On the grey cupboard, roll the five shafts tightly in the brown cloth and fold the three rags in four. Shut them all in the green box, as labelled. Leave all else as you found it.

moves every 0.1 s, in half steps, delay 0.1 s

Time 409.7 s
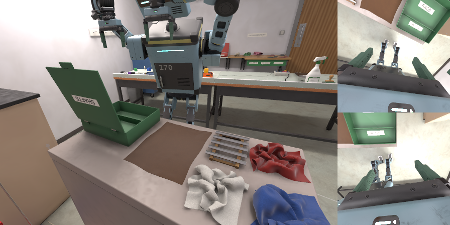C526 R423507481500600500404500529110e388456550 L488501453500600500404500529110e561465442

hold
B501501500
B502504498
B504509496
B507514495
B509518493
B511522491
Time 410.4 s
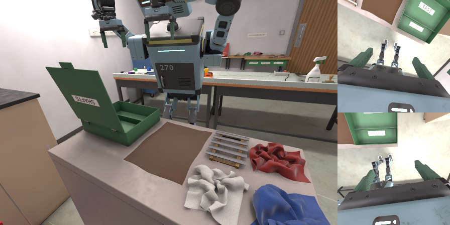C526 R426507479500600500405500530110e393456547 L490501450500600500405500530110e564465437

B513525490
B515528489
B516531488
B517533487
B518534486
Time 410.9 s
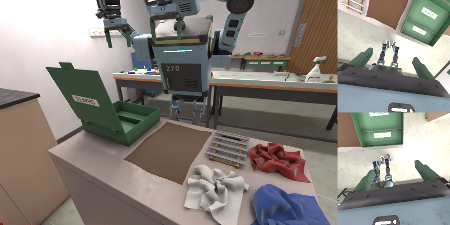C526 R435507470500600500406500534110e406456540 L499501439500600500406500534110e573465422

B519536486
B519537486
B519537485
B519536485
B519535486
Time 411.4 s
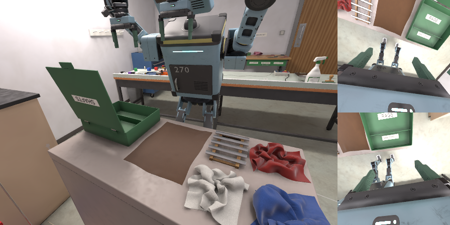C526 R446507459500600500408500539110e419456531 L508501425500600500408500539110e580465407

B518534487
B517532487
B516530488
B514527489
B512523491
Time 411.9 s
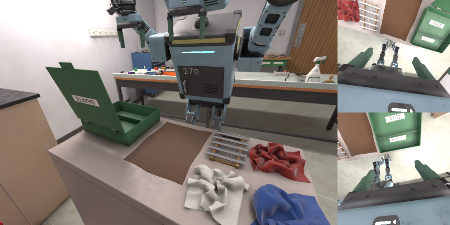C526 R457507447500600500410500544110e435456520 L517501409500600500410500544110e589465386

B510519492
B508516494
B506512495
B504508497
hold
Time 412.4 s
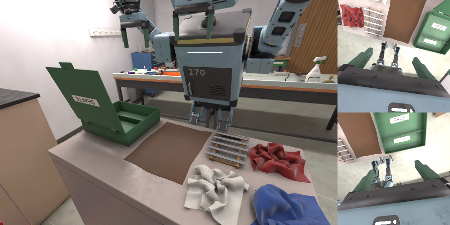C526 R462507441500600500411499546110e441456515 L521501401500600500411500546110e592465378

hold
hold
hold
L500502500502500501500
L497504505506498502500
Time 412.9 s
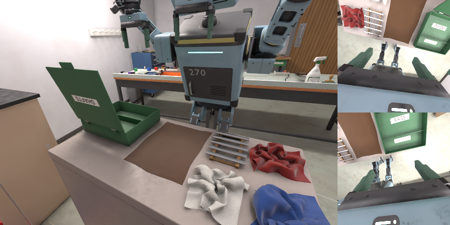C526 R462507441500600500411500546110e441456515 L521501402500600500411500546110e592466377

L493506512510496504500
L491506518514496504500e505504496
L489508521519494507500e506506494
L486508526523490508500e506510490
L484508530528488508500e505514489
